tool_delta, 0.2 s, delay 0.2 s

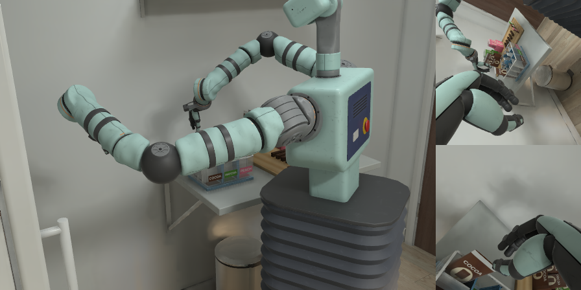R -92 498 1622, 4 99 11, -38 -9 92, 14, tips 13 26 105, 20 52 105, 5 52 106. L -306 421 1185, -20 93 30, -70 8 -71, 13, tips 12 -27 104, 21 -53 105, 5 -52 105. Base. Camera 701, -1 33 94, 100 2 0

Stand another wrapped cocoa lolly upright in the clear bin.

R503499500500500500501t500500500i501501500m500500500 L500503501500500500501t500500500i500500500m500500500 B495476500
